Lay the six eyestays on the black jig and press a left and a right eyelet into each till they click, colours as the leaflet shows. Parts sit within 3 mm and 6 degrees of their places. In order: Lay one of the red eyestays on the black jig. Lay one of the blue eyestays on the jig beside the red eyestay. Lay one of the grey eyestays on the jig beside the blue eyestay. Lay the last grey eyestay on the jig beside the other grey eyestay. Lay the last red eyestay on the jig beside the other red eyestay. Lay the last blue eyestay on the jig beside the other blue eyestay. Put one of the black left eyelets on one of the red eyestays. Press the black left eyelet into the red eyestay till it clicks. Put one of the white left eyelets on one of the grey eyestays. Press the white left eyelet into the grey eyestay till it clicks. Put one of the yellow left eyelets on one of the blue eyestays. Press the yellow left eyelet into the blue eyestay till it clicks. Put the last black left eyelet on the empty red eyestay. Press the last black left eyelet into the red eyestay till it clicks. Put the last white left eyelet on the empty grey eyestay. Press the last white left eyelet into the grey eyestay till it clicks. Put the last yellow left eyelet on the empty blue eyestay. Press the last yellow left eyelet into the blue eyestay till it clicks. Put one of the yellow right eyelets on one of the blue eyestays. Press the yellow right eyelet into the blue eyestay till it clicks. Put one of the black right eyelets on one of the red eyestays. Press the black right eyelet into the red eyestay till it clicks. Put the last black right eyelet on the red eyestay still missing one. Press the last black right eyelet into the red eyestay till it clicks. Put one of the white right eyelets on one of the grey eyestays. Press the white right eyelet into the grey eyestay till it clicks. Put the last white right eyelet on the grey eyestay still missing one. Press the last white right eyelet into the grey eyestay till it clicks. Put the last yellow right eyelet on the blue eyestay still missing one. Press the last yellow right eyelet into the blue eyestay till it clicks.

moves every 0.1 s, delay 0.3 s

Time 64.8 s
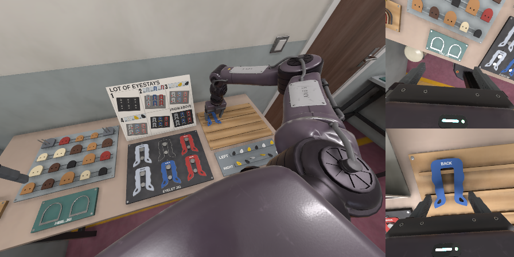C553 R531656385500600500597500526083e574554333 L372596267500600500585500552110e390509196 E469553

R500509498
R500510499
R500507499
R500503499
R501501499
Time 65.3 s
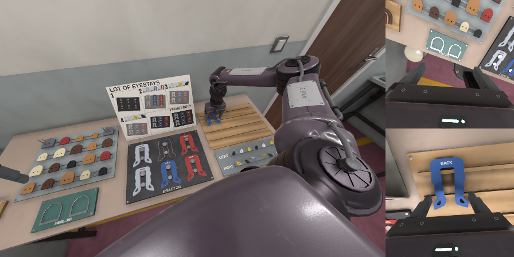C553 R531658385500600500597500526083e574554334 L372596267500600500585500552110e390509196 E469553

hold
R501500498500500500471
hold
hold
hold
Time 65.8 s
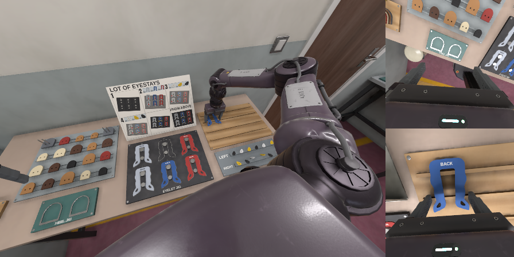C553 R531660385500600500597500526083e573555334 L372596267500600500585500552110e390509196 E469553

R500500499
hold
hold
hold
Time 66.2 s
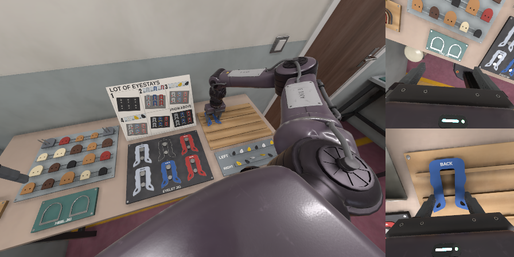C553 R531660385500600500597500526066e573555334 L372596268500600500585500552110e390509196 E469553

R500492499
R501485497
R503479488
R507478477
R511484464
R513492454
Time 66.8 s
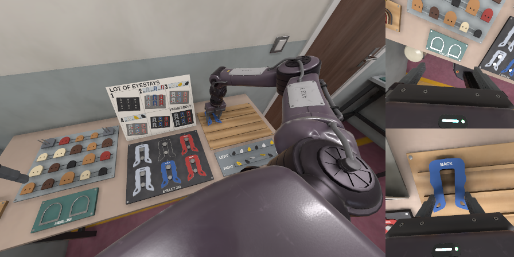C553 R532657384500600500597500526066e575554333 L372596267500600500585500552110e390509196 E469553

R507497449e526500482
R496499451e515499488
R479500459
R464500467
